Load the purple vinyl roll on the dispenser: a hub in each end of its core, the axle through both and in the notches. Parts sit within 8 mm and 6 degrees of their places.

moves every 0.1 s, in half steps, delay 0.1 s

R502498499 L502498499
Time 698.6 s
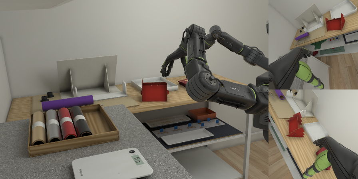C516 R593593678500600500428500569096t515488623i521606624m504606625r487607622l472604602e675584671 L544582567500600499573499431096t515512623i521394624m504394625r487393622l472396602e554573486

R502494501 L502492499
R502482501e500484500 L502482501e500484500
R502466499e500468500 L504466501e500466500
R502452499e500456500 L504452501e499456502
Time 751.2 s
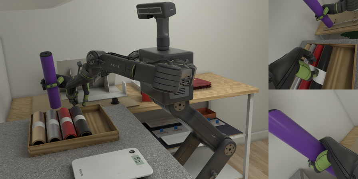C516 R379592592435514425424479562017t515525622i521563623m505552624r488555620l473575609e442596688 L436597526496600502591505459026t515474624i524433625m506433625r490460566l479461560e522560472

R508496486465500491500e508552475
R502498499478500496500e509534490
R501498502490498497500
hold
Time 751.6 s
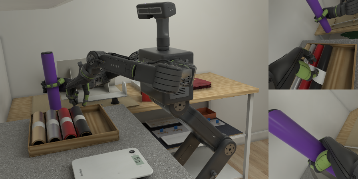C516 R381592589435500424424498565017t515525622i521563623m505552624r488555620l473575609e443607681 L436597526496600502591505459026t515474624i524433625m506433625r490460566l479461560e522561472

R504496501502500499500
hold
hold
hold
hold
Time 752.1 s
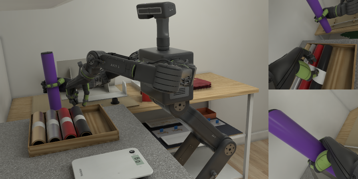C516 R381592589436500424424498564017t515525622i521563623m505552624r488555620l473575609e443607681 L436597526496600502591505459026t515474624i524433625m506433625r490460566l479461560e522561472

R502496501t502523495i500494500r501497499l501499500 L501498502
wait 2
R502496501
Rt502525493i500491497r500498499
hold
R502488501e499492498 L502490501e499486502
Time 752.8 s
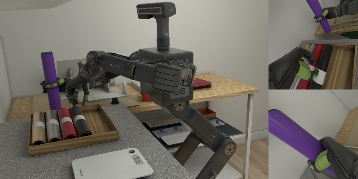C516 R381592589436500424424498564018t515524623i521564624m505551624r488555620l473575609e443607681 L436597526496600502591505459026t515474624i524433625m506433625r490460566l479461560e522561472

R502474501i500495500e499478498 L502476501e499472502
R502458501e498464499 L504460501e498464501
R504446501e496456499 L504450501e498458501
R504446501502500499500t502523494i499492498r500499500e496456499 L502450499e498458501
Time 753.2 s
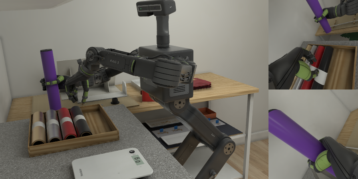C516 R380587589436500424424498564018t515525622i521565624m505551624r488555620l473575609e443603681 L436592526496600502591505459026t515474624i524433625m506433625r490460566l479461560e522555472

R502454501e499460498 L502458499e498462501
R502458501e501460498 L504462501e498462501
R502458501e500456500 L504458501e498460501
R504454501e498454499 L502454501e498458501
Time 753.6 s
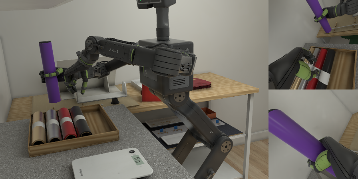C516 R381577589436501424424498564018t516525622i521564623m505551624r488556620l473575609e443594681 L436582526496600502591505459026t515474624i524433625m506433625r490460566l479461560e522546472

R504454501e498456499 L502456501e498458501
R504456501e499458498 L504458501e498460501
R502464501e501462498 L504466501e498464499
R502476501e501472498 L504480501e498474499
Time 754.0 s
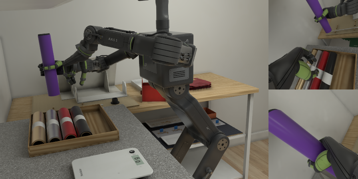C516 R381568589436501424424498564018t516525622i521564623m505551624r488556620l473575609e443585681 L436573526496600502591505459026t515474624i524433625m506433625r490460566l479461560e522537472

Re500488500
hold
hold
hold
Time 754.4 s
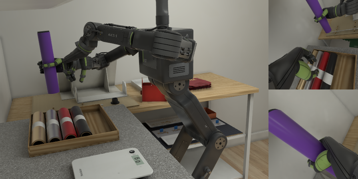C516 R380566589436501424424498564018t516525622i521564623m505551624r488556620l473575609e443582681 L436571526496600502591505459026t515474624i524433625m506433625r490460566l479461560e522534472

hold
B500501498
B499502492
L502498499 B497504482
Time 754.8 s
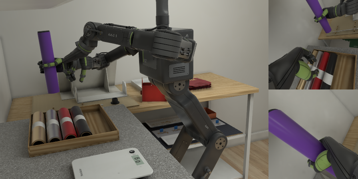C516 R381566589435501424424498565018t516525622i521564623m505551624r488556620l473575609e443582681 L436571526496600502591505459026t515474624i524433625m506433625r490460566l479461560e522534472

B495507472
B494510463
B493512456
B492514448
